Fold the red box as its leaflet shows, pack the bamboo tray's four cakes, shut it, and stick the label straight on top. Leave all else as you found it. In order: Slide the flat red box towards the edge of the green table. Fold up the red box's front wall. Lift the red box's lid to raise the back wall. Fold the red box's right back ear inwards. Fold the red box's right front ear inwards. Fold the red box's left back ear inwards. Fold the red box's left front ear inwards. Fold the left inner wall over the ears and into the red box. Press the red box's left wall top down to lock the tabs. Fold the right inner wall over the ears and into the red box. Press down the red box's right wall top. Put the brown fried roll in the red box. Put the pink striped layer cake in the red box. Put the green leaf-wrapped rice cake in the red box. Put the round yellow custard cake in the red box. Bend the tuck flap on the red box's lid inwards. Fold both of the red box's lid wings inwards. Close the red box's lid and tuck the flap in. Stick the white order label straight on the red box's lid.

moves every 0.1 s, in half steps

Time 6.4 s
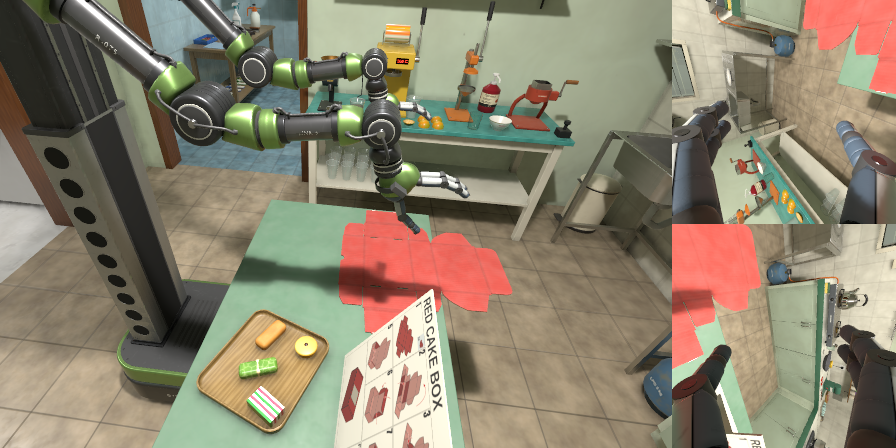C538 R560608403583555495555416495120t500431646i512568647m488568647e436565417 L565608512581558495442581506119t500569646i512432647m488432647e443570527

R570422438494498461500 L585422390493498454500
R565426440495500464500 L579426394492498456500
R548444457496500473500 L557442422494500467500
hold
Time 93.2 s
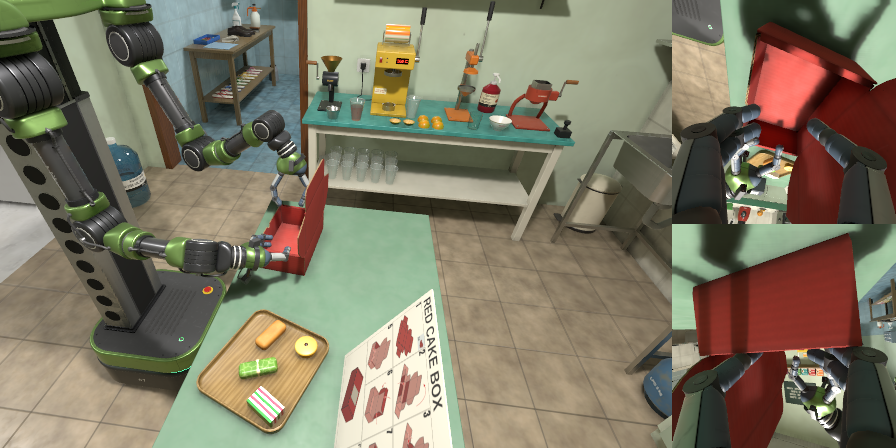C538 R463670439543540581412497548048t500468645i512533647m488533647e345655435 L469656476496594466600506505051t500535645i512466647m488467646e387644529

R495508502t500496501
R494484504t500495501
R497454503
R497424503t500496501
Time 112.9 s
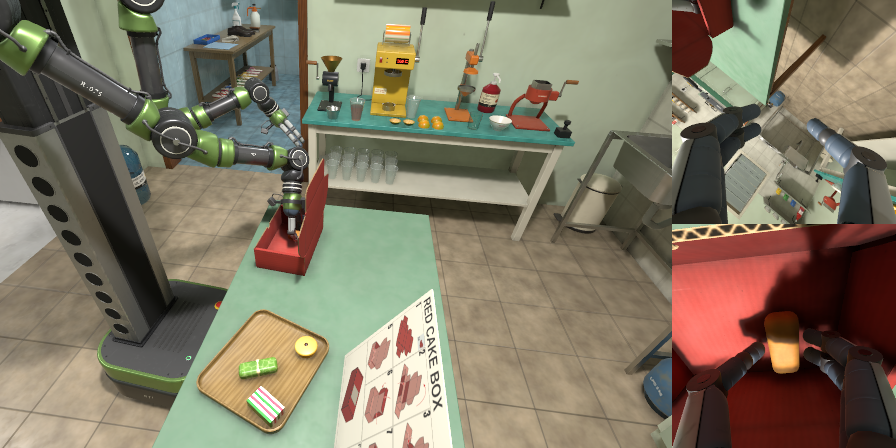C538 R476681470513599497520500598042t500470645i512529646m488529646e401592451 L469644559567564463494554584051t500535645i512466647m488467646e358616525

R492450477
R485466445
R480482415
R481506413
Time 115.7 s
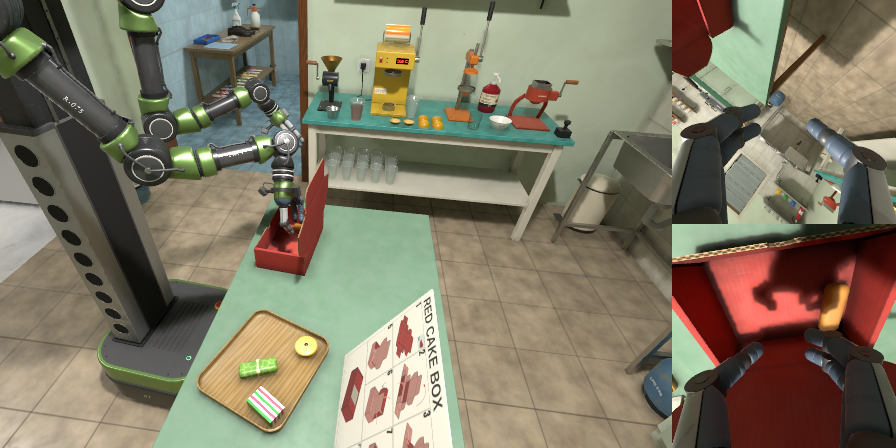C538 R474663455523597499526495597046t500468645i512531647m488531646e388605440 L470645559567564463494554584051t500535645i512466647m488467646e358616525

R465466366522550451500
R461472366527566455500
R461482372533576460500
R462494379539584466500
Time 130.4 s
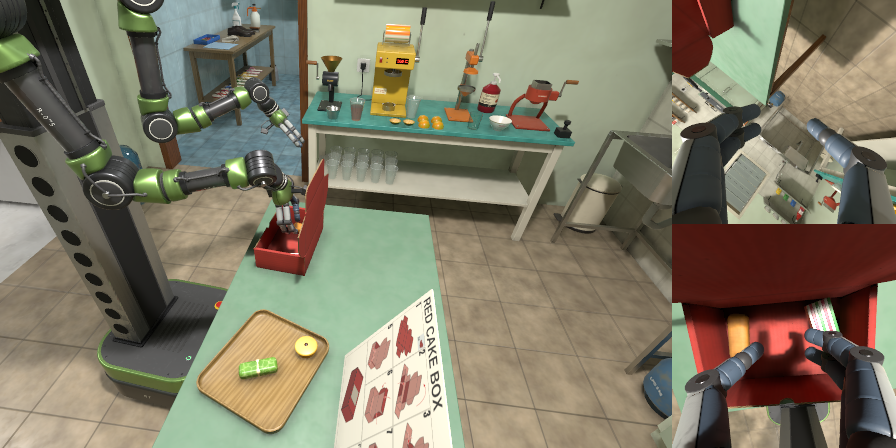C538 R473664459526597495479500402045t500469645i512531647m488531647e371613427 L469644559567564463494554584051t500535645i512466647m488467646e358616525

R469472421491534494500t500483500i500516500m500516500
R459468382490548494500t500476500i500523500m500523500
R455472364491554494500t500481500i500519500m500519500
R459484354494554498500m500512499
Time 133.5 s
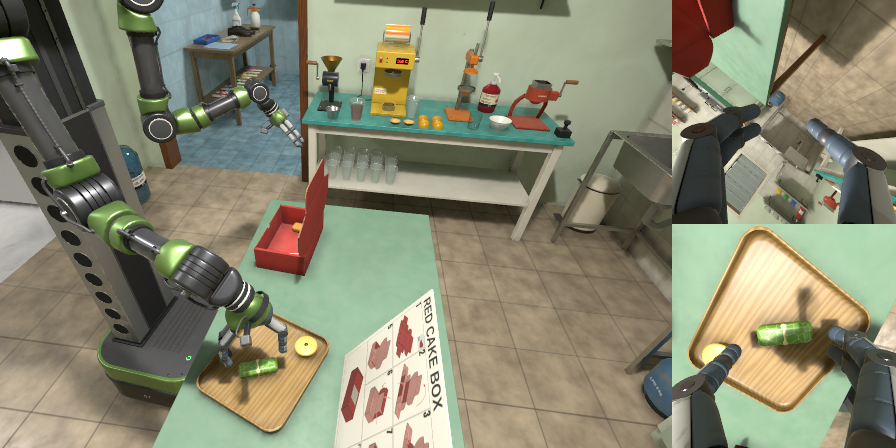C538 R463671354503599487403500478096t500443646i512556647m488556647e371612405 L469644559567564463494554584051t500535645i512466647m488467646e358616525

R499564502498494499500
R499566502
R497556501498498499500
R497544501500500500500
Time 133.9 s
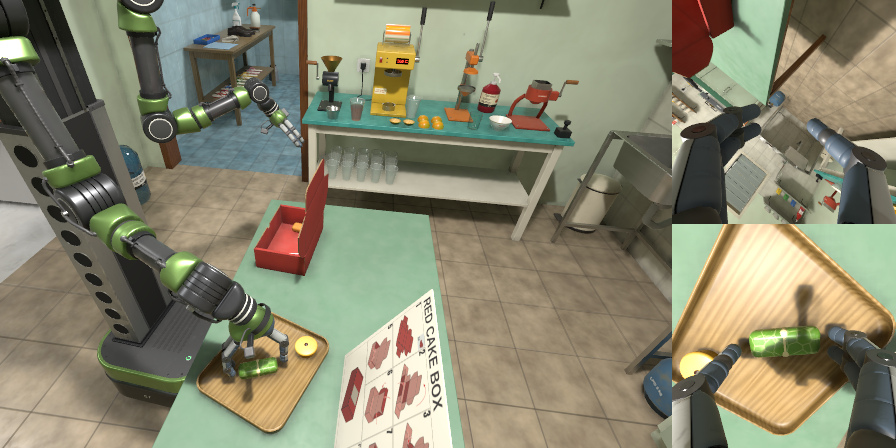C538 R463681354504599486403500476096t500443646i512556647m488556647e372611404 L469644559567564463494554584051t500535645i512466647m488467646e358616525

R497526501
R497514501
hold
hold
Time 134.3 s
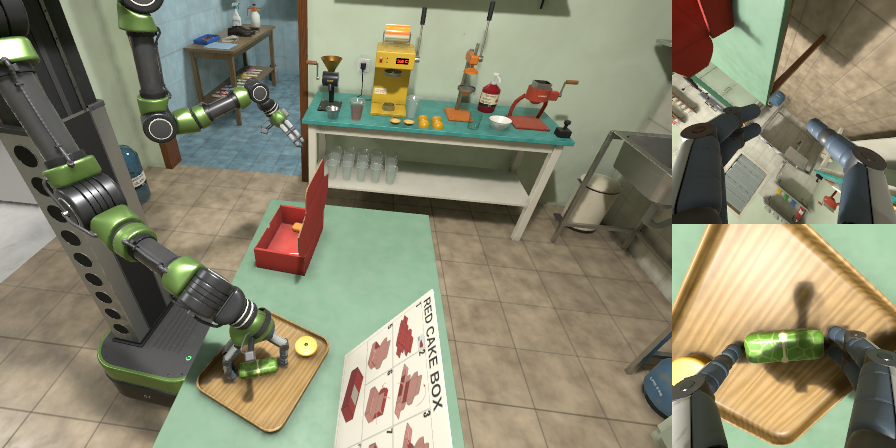C538 R463684354503599486403500476096t500443646i512556647m488556647e372611404 L469644559567564463494554584051t500535645i512466647m488467646e358616525

hold
Rt500504500i500497500m500496500
Rt500511500i500489500m500488500
Rt500511500
Rt500502500i500499500m500498500
Rt500501500i500501500m500499500
Rt500503500i500499500m500498500
Rm500497500
hold
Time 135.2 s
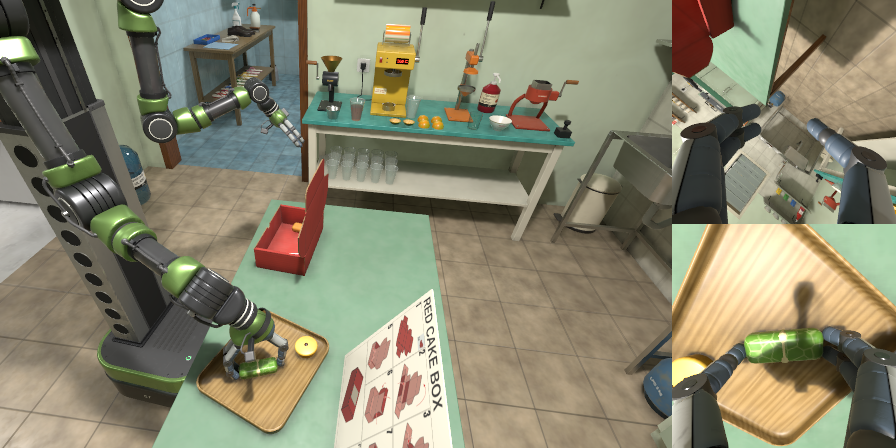C538 R463684354503599486403500476081t500451645i512549647m488548646e372611404 L469644559567564463494554584051t500535645i512466647m488467646e358616525

Ri500498500
Rm500497500
hold
Rt500503500i500498500
hold
R499496502
R499486502
R499472502
R498450499
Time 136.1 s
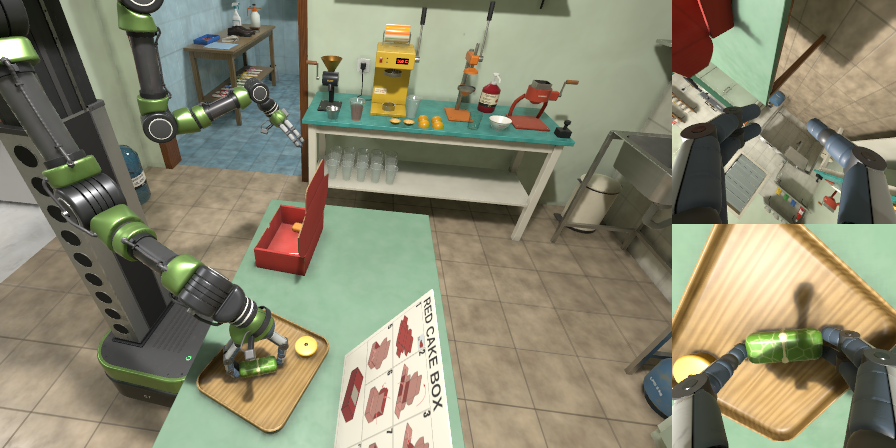C538 R463682354504599486403500476080t500452645i512549647m488548646e372611404 L469644559567564463494554584051t500535645i512466647m488467646e358616525

R497434507500498500500i500498500m500496500
R496440548500486500500
R494456597500474500500
R491472636498462499500
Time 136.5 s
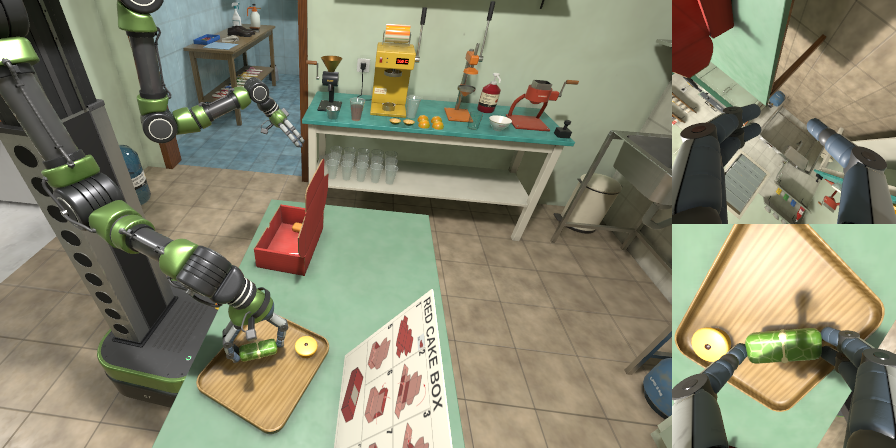C538 R462673362505599486405500469079t500452645i512548647m488547646e369613407 L469644559567564463494554584051t500535645i512466647m488467646e358616525

R490476655498456499500
R487472661501454498500
R490466660503454499500
R491460658505454498500
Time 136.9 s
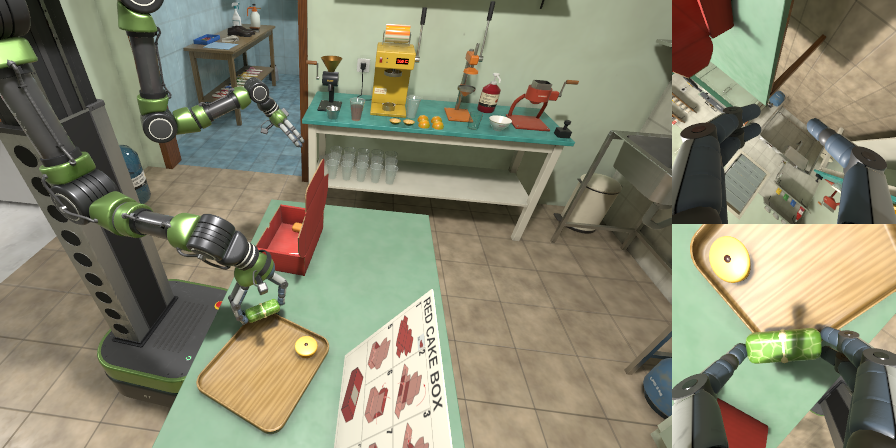C538 R461669386508599487415500447079t500452645i512548647m488547646e362615415 L469644559567564463494554584051t500535645i512466647m488467646e358616525

R492452656505454498500t500503500i500498500
R492446654507454499500
R495442653506454500500
R497444654508454501500
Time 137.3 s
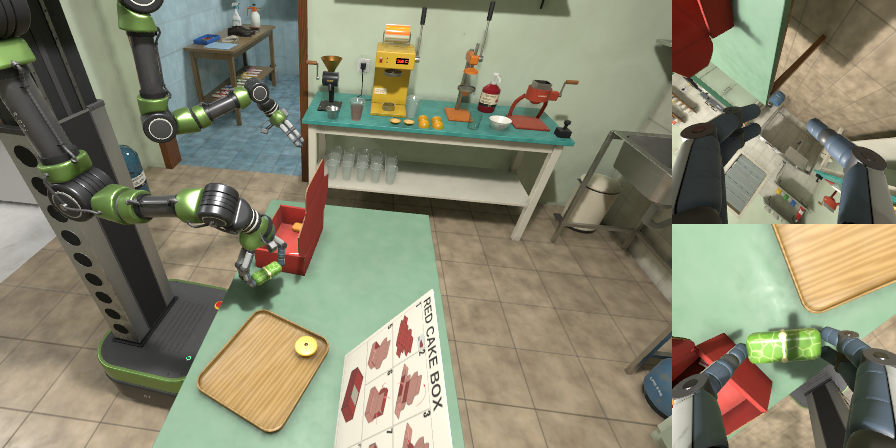C538 R461661410512599492430503428078t500452645i512547647m488547646e358616419 L469644559567564463494554584051t500535645i512466647m488467646e358616525

R499450654508454501500
R502464658506454500500
R503480659504452500500
R505500659500450500500
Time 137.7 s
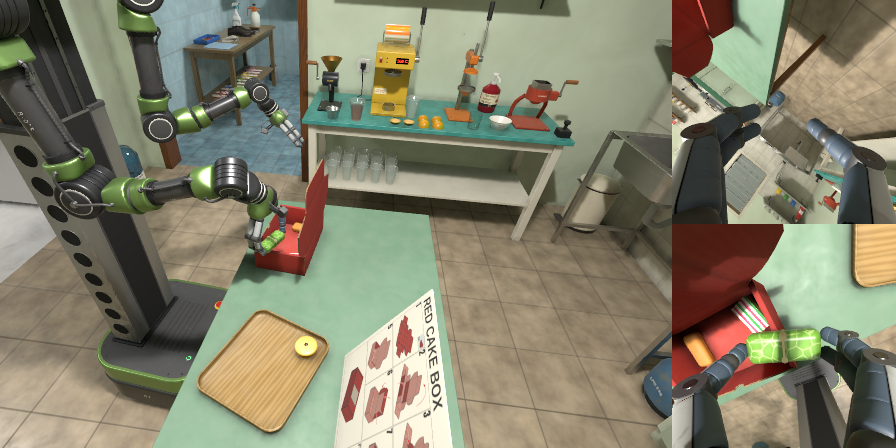C538 R461656434513599497450504414078t500452645i512547647m488547646e359616421 L469644559567564463494554584051t500535645i512466647m488467646e358616525

R507516660497450501500
R508530658494450500500
R509540650493452497500
R506564610494464498500
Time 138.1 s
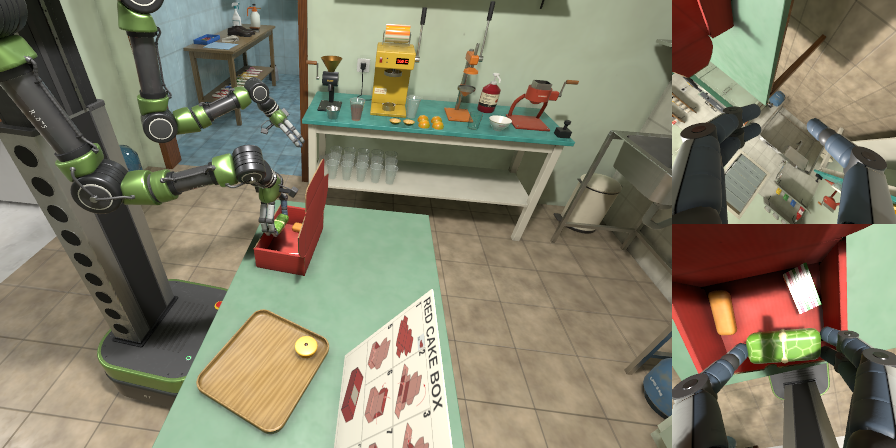C538 R463661458513599497474501403077t500452645i512547647m488547646e365615425 L469644559567564463494554584051t500535645i512466647m488467646e358616525

R503584564
R499596525
R498596506
R497584501501500498500
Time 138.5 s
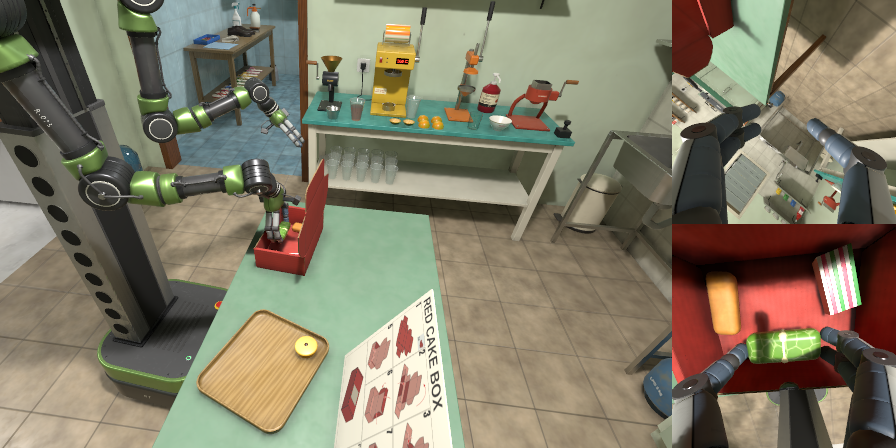C538 R463675463513599497480500402077t500453645i512547647m488547646e368614427 L469644559567564463494554584051t500535645i512466647m488467646e358616525

R498568499
R498546499
R498530499
hold
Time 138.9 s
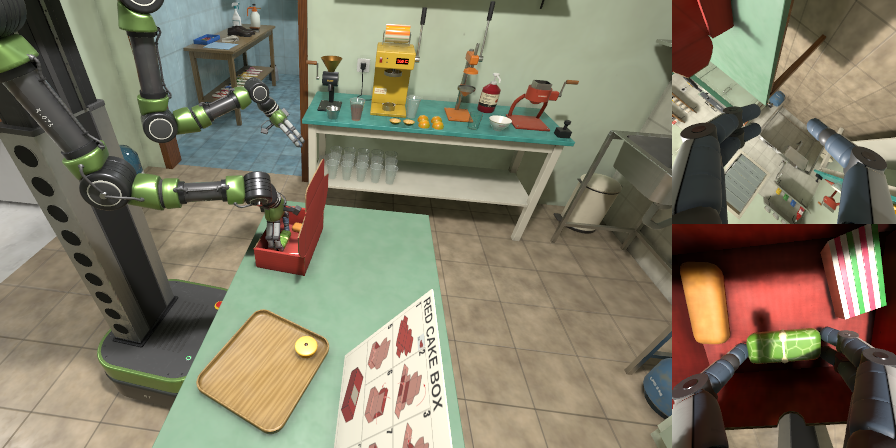C538 R463683463514599497480500402077t500453645i512547647m488547646e369614427 L469644559567564463494554584051t500535645i512466647m488467646e358616525

R496508499
hold
hold
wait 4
R497498497
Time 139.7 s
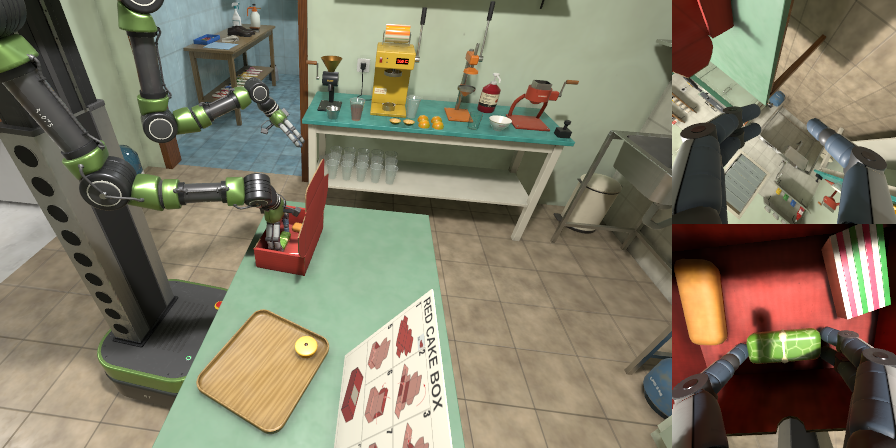C538 R463684463514599497480500402077t500453645i512547647m488546646e369614427 L469644559567564463494554584051t500535645i512466647m488467646e358616525

hold
hold
R498498499
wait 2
Rm500498500
Rt500499500i500501500m500501500
Rt500498500i500502500m500502500
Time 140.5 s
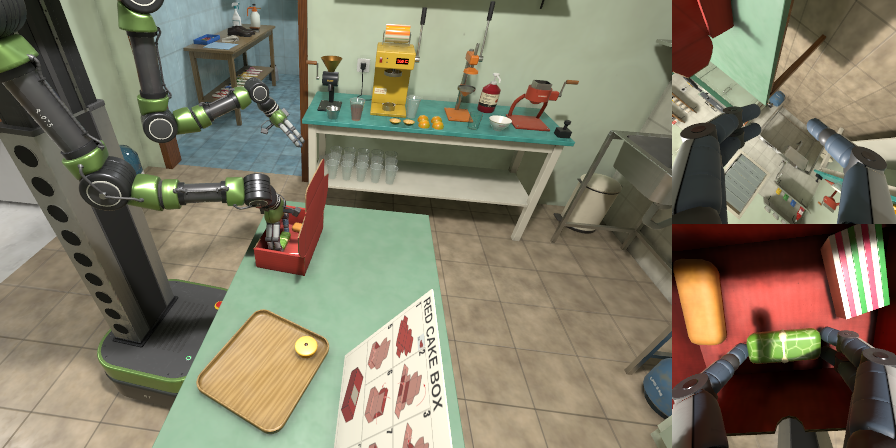C538 R463684463514599497480500402078t500452645i512547647m488547646e368614427 L469644559567564463494554584051t500535645i512466647m488467646e358616525

Rt500497500i500503500m500503500
Rt500496500i500504500m500504500
Rt500495500i500504500m500505500
hold
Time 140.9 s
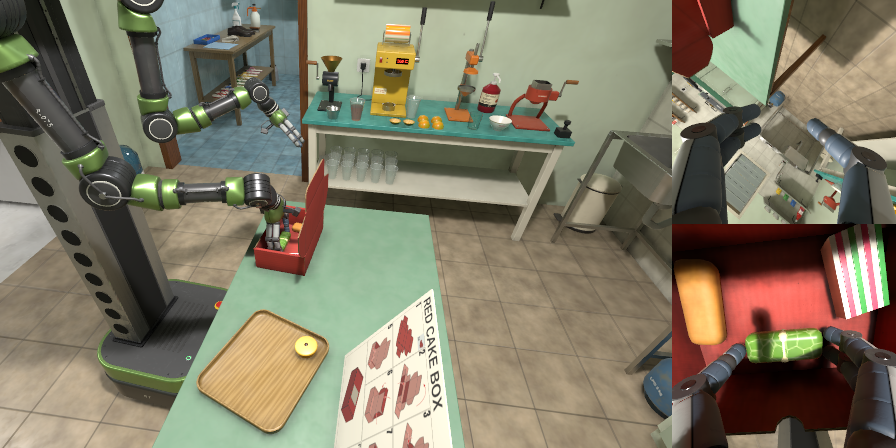C538 R463684463514599497480500402087t500447646i512551647m488552646e368614427 L469644559567564463494554584051t500535645i512466647m488467646e358616525

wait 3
R498496499
R498492499
R498478499
R498456499
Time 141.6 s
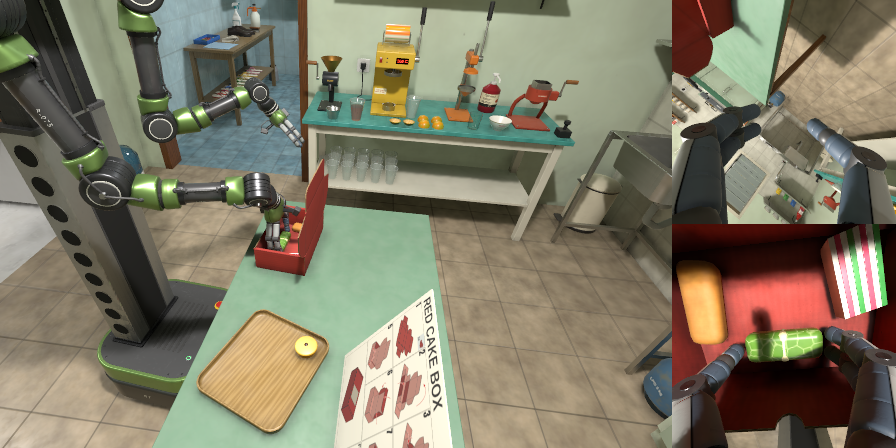C538 R463683463514599497480500402089t500446646i512552647m488553646e368614427 L469644559567564463494554584051t500535645i512466647m488467646e358616525

R498424499
R498394499
R496394499
R496424499
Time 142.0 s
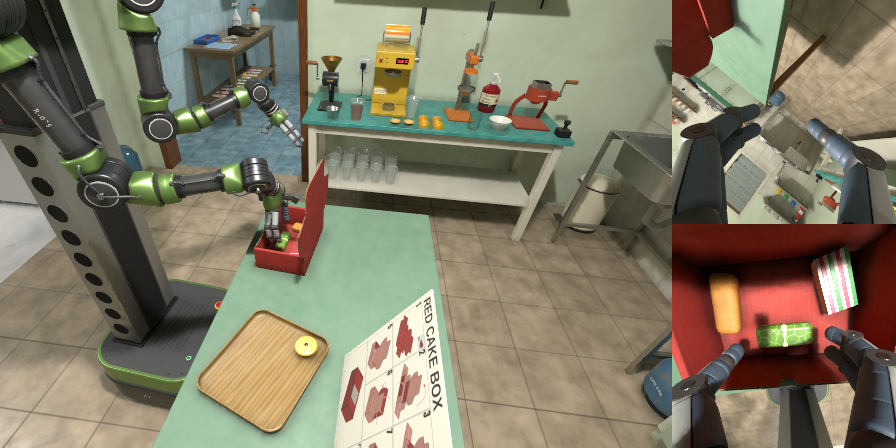C538 R463670463514599497480500402089t500446646i512552647m488553646e367614427 L469644559567564463494554584051t500535645i512466647m488467646e358616525

hold
R498484499
hold
hold
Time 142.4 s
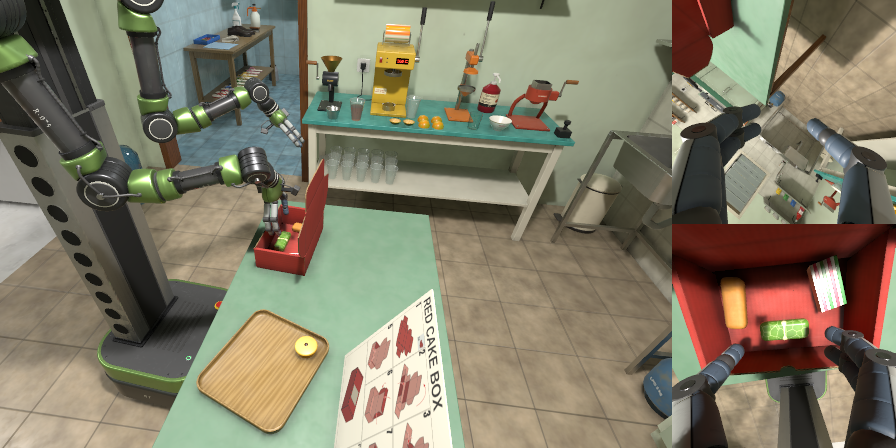C538 R463665463514599497480500402089t500446645i512552647m488553646e367614427 L469644559567564463494554584051t500535645i512466647m488467646e358616525

hold
R498486467488470491500t500508500i500493500m500491500
R497476436476440480500t500512500i500489500m500488500
R496466408468414472500t500512500i500489500m500488500
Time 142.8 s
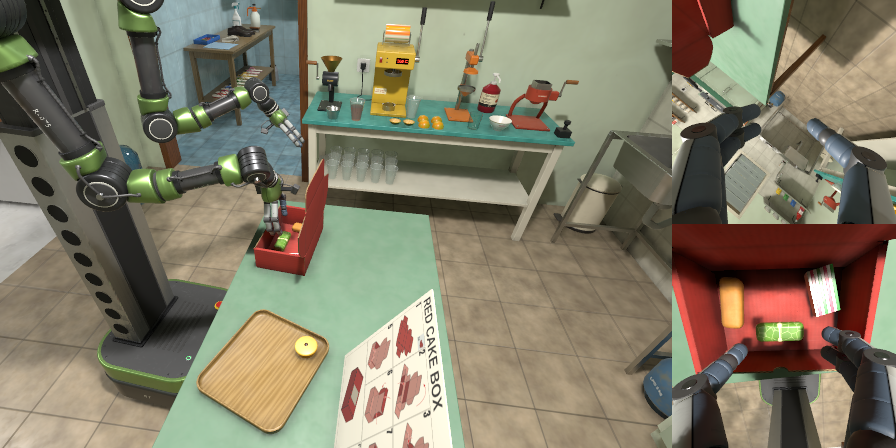C538 R463664460518598494490496401077t500452646i512547647m488546646e367614426 L469644559567564463494554584051t500535645i512466647m488467646e358616525

R494464396463404468500t500501500i500500499m500499500
R493464394464400466500t500510499i500493499m500492500
R493466394462398465500t500504500i500497500m500496500
R493468394460396465500i500495500
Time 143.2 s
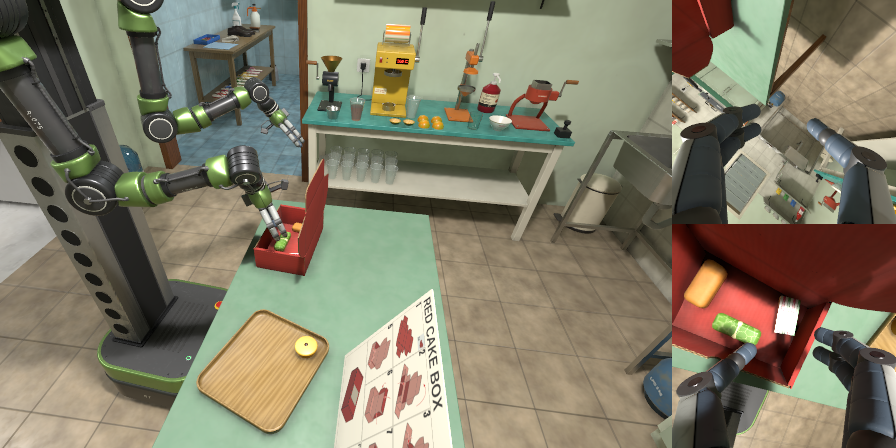C538 R463658444539591491537475411060t500462645i512540646m488538647e362615424 L469644559567564463494554584051t500535645i512466647m488467646e358616525

R491474393458396464500t500511498i500491499m500491499
R491480393456396465500t500499500i500498500m500499500
R487490393453398466500t500498500m500501500
R488498394450398469500
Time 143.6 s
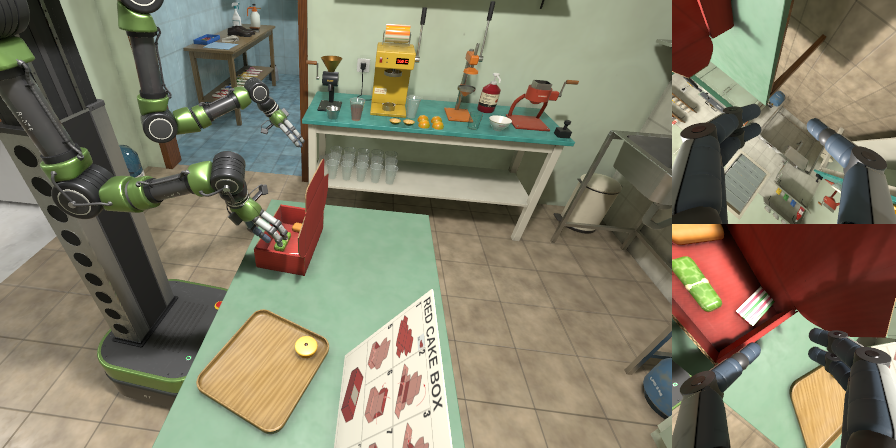C538 R463654427559581499569448450055t500464645i512536646m488535646e357616421 L469644559567564463494554584051t500535645i512466647m488467646e358616525

R490506397447396472500
R501512399443396475500
R511518401441394481500
R523524404441394485500
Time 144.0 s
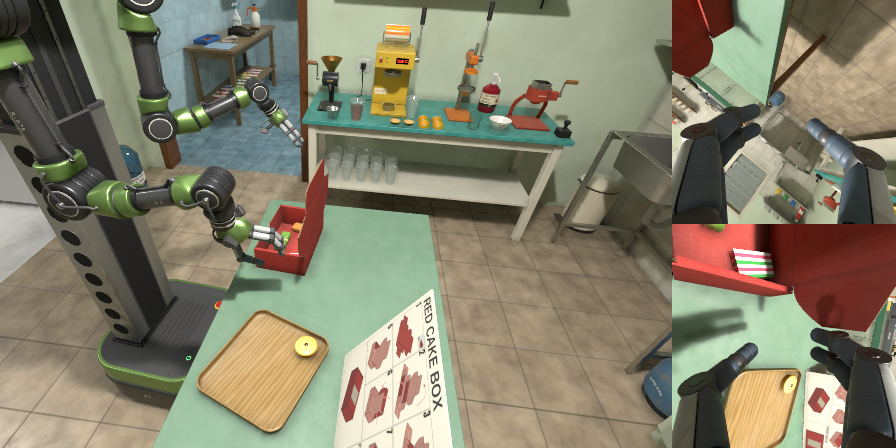C538 R463656412567573513573432507058t500462645i512537646m488537646e354617420 L469644559567564463494554584051t500535645i512466647m488467646e358616525

R534526404442394490500
R540528406442394494500
R546526406443394497500
R550526408442394499500
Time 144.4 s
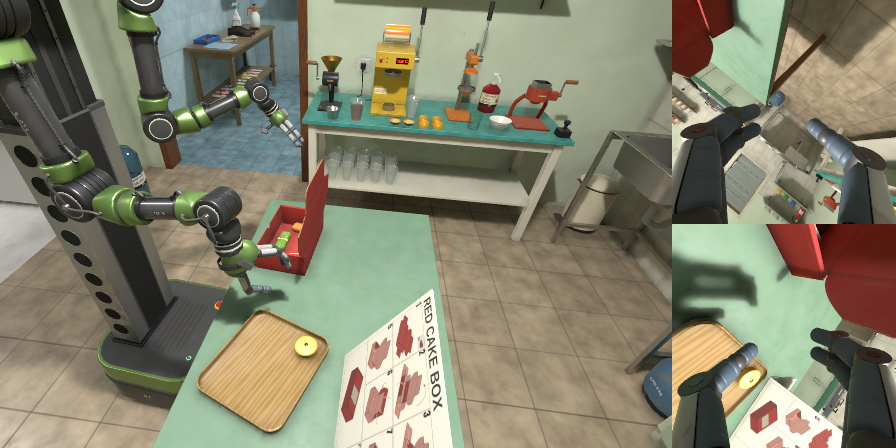C538 R469660398560576527549439562058t500462645i512537646m488537646e361615417 L469644559567564463494554584051t500535645i512466647m488467646e358616525

R553524411444394501500
R555524412443394503500
R556522413443394503500
R558522415443394503500
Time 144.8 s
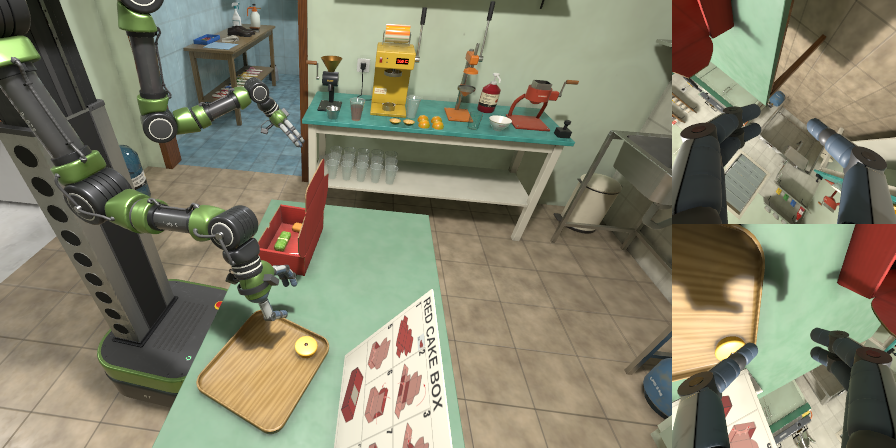C538 R476664385542585533505462592058t500462645i512537646m488537646e373612412 L469644559567564463494554584051t500535645i512466647m488467646e358616525

R559522416441396502500
R559522416438398503500
R557522422441404502500
R543516442454428501500
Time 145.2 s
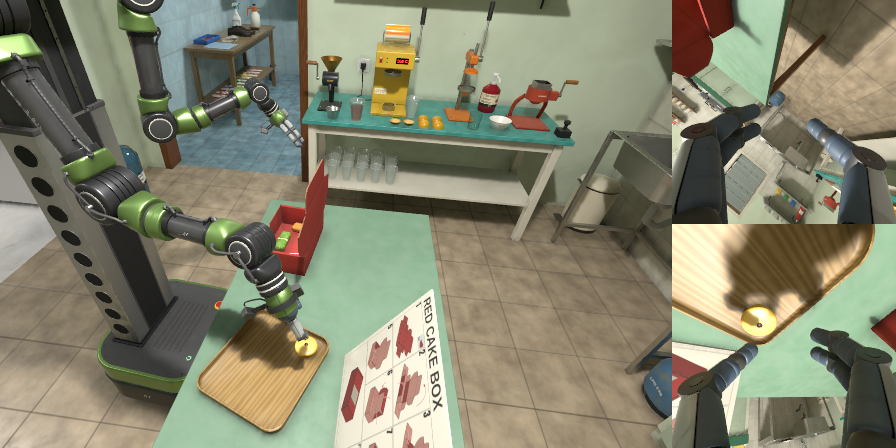C538 R485668371524594523454490588058t500462645i512537646m488537646e383607406 L469644559567564463494554584051t500535645i512466647m488467646e358616525

R525508465
hold
hold
R500498500498498499500
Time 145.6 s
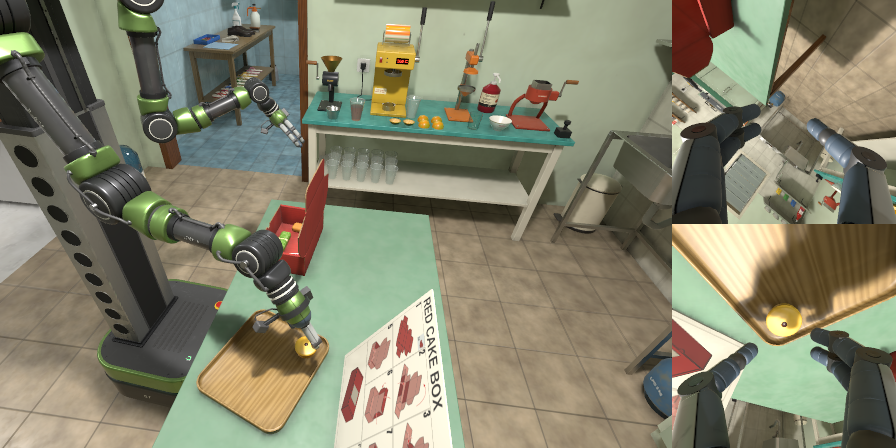C538 R488670367520597516439500579058t500462645i512537646m488537646e387606405 L469644559567564463494554584051t500535645i512466647m488467646e358616525

R499498502
hold
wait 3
R497498503
hold
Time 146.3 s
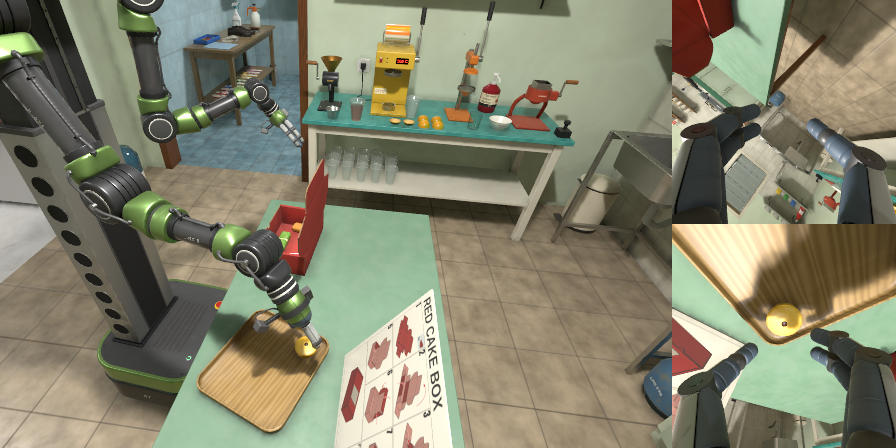C538 R488670367520597516439500579058t500462645i512537646m488537646e387606405 L469644559567564463494554584051t500535645i512466647m488467646e358616525

hold
hold
hold
R499522502t500502500i500498500m500498500
R499546502t500506500i500496500m500496500
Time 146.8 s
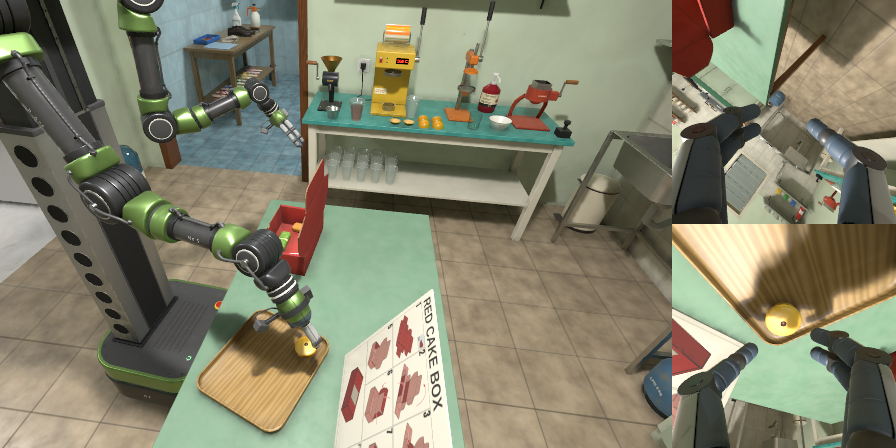C538 R488670367520597516439500579058t500462645i512537646m488537646e386606405 L469644559567564463494554584051t500535645i512466647m488467646e358616525

R499564502t500502500i500498500m500499500
R497566501t500499500i500501500
R497556501
R497544501i500501500
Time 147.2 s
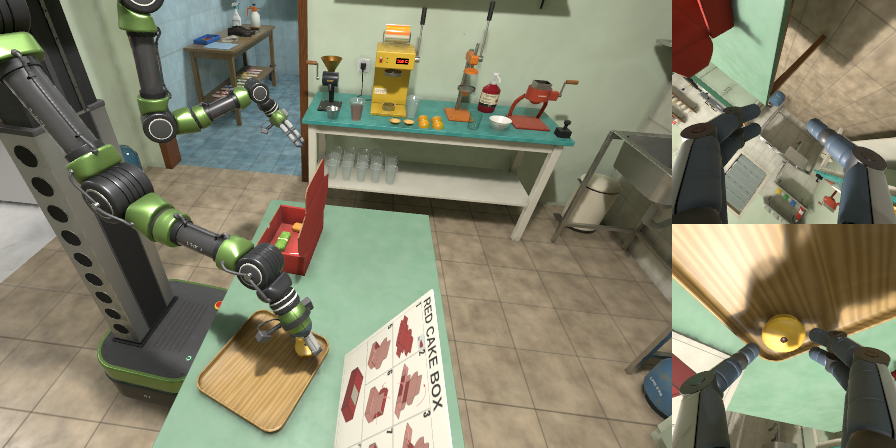C538 R488680367520597516439500579055t500464645i512536646m488535646e388604404 L469644559567564463494554584051t500535645i512466647m488467646e358616525

R497526501501500498500
R497514501
hold
hold
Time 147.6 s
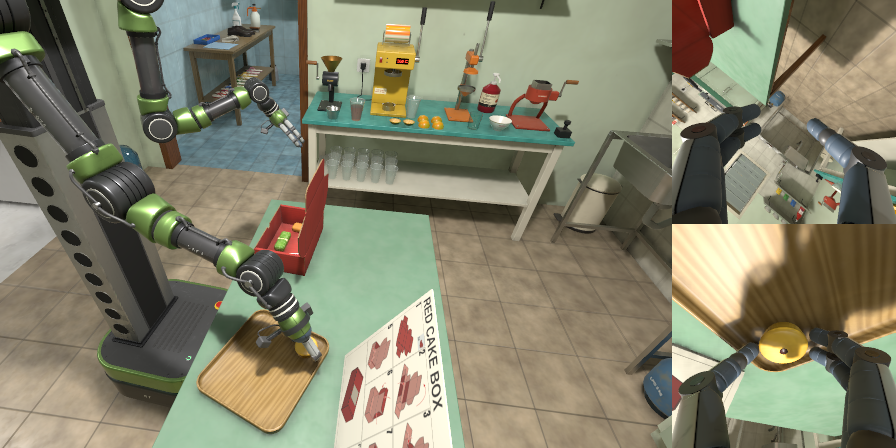C538 R488683368520597516439500579055t500463645i512536646m488536646e389604404 L469644559567564463494554584051t500535645i512466647m488467646e358616525

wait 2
Rt500505500i500495500m500495500
hold
Ri500495500
Rt500499500i500499500m500500501
Rt500503500i500498500m500498500
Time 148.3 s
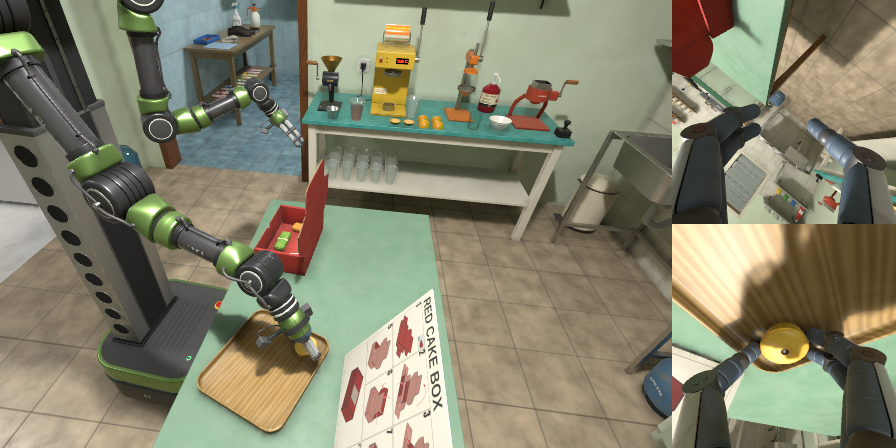C538 R488683368521597516439500579050t500466645i512532647m488533647e389604404 L469644559567564463494554584051t500535645i512466647m488467646e358616525

Ri500499500
Ri500498500
hold
Ri500497500m500497500
Rt500503500
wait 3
R498486499
R498472499
R498448499
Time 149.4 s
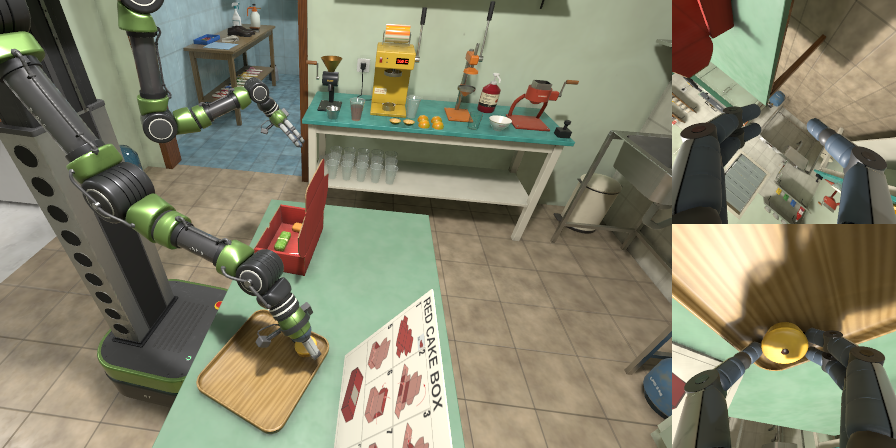C538 R488682367521597516438500579047t500468646i512531647m488531647e389604404 L469644559567564463494554584051t500535645i512466647m488467646e358616525

R495432507499502502500
R478430539496514511500
R457438575489528522500t500503499i500497499m500497499
R441448606483542526500
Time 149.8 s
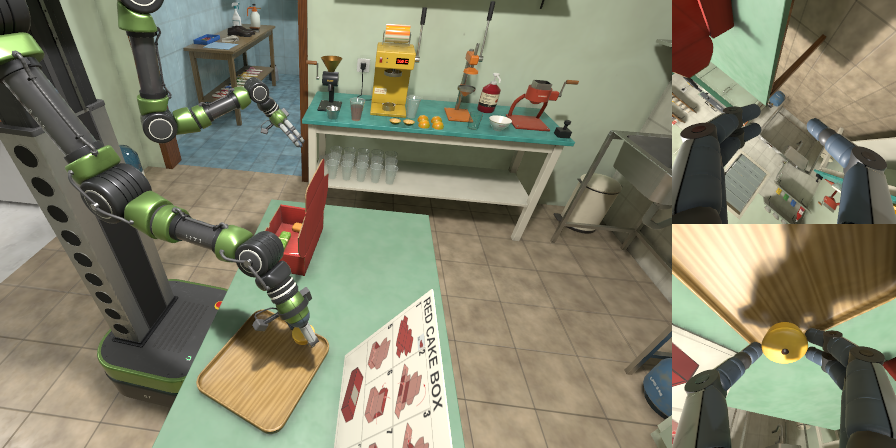C538 R486673371517598513443499582046t500468646i512531647m488531647e385607407 L469644559567564463494554584051t500535645i512466647m488467646e358616525

R431452619477550525500
R429454624472554521500
R426456626471556519500
R427460628469552513500
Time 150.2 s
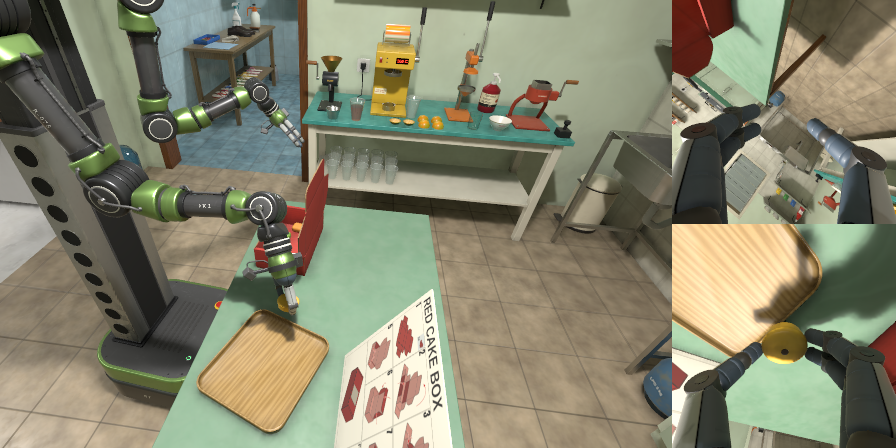C538 R476666389507600498466504594045t500468645i512530646m488530646e380610417 L469644559567564463494554584051t500535645i512466647m488467646e358616525

R428462633468548509500
R434464639470538501500
R441466647474528496500
R462466655483518493500
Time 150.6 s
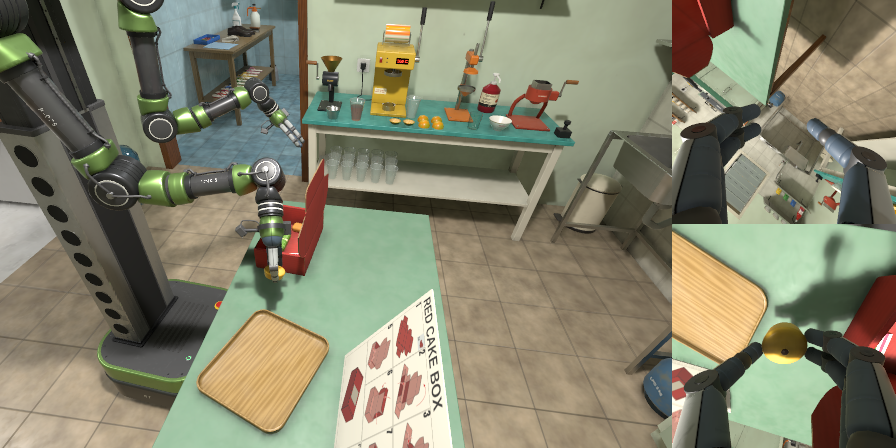C538 R465660409502598481487519597045t500468645i512530646m488530646e376612426 L469644559567564463494554584051t500535645i512466647m488467646e358616525

R484468657494512493500
R512478658508508497500
R532490653520506497500
R545506645527512491500
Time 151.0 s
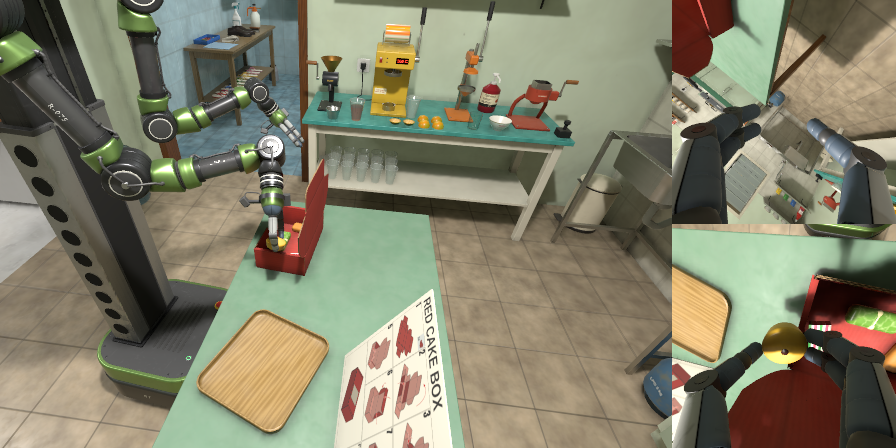C538 R465657433504598481493520598045t500468645i512530646m488530646e380610433 L469644559567564463494554584051t500535645i512466647m488467646e358616525

R550518639530524480500
R549528630529536466500
R544536617524546456500
R531556584517538464500
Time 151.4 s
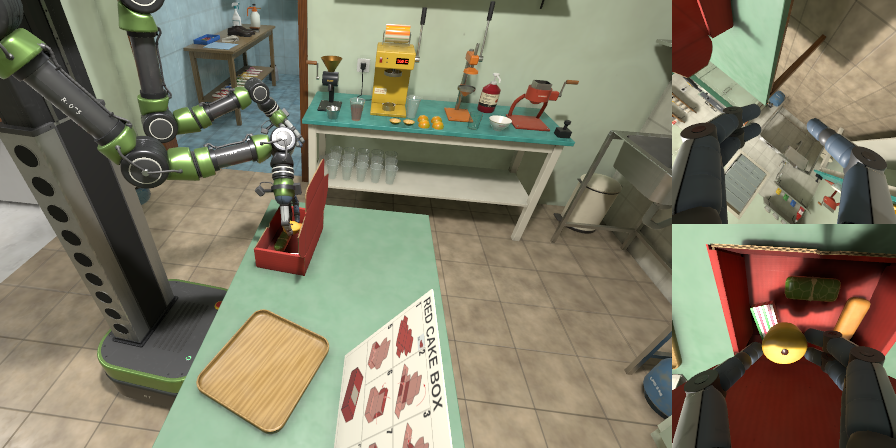C538 R473661454516598493510505599045t500468645i512530646m488530646e387605440 L470644559567564463494554584051t500535645i512466647m488467646e358616525

R518578546
R506594517
R500596504
R498584499
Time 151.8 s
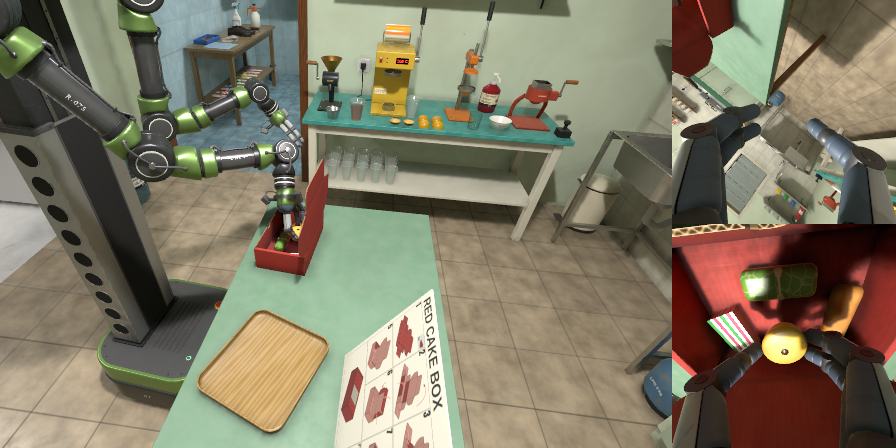C538 R476673460525597494520500598045t500469645i512530646m488530646e389603443 L469644559567564463494554584051t500535645i512466647m488467646e358616525

R496566499
R496546499
R496530499
hold
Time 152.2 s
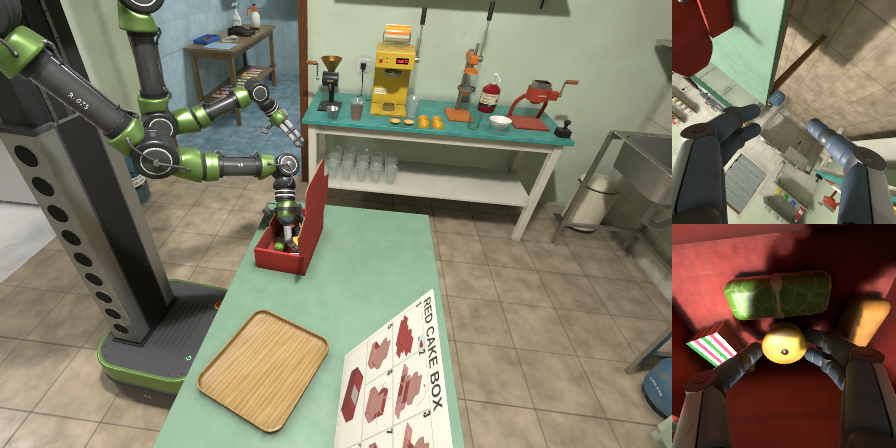C538 R476683460525597495520500598045t500469645i512530646m488530646e391602444 L469644559567564463494554584051t500535645i512466647m488467646e358616525

hold
hold
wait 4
R497498497
hold
